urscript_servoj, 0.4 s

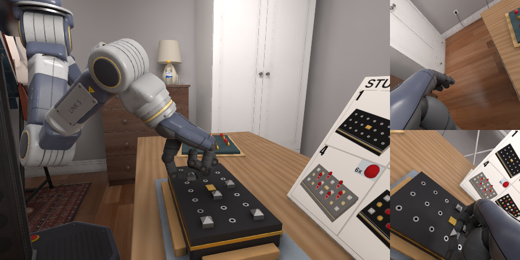R joints 94 35 -26 90 43 -91 -39, 301 -618 70, 0 -1 -100, 95 -30 0, 5, tips 17 32 107, 18 59 108, 7 45 63, -10 43 56, -22 42 51. L joints -59 58 65 134 -44 -108 -47, 402 175 194, 0 -1 -100, -100 0 0, 96, tips 15 12 123, 21 -106 124, 4 -106 125, -13 -107 122, -28 -104 102. Torso joints 454. Base. Camera 108 -942 248, 51 83 -21, 85 -52 0
servoj([1.6400, 0.6034, -0.4504, 1.5622, 0.7441, -1.5938, -0.6854]) # right
rq_move(242) # right
set_thumb([0.017, 0.032, 0.107]) # right
set_index([0.018, 0.059, 0.108]) # right
set_middle([0.007, 0.045, 0.063]) # right
set_ring([-0.010, 0.043, 0.056]) # right
set_little([-0.022, 0.042, 0.051]) # right
servoj([-1.0215, 1.0203, 1.1345, 2.3461, -0.7735, -1.8843, -0.8228]) # left
rq_move(0) # left
set_thumb([0.015, 0.012, 0.123]) # left
set_index([0.021, -0.106, 0.124]) # left
set_middle([0.004, -0.106, 0.125]) # left
set_ring([-0.013, -0.107, 0.122]) # left
set_little([-0.028, -0.104, 0.102]) # left
set_torso([0.454])
set_base([0.000, 0.000, 0.0000])

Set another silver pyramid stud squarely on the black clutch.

servoj([1.6448, 0.5812, -0.4525, 1.5326, 0.7494, -1.5702, -0.7394]) # right
rq_move(255) # right
set_thumb([0.018, 0.038, 0.103]) # right
set_index([0.019, 0.052, 0.104]) # right
set_ring([-0.010, 0.042, 0.057]) # right
set_little([-0.021, 0.042, 0.051]) # right
set_base([0.000, 0.000, 0.0002])
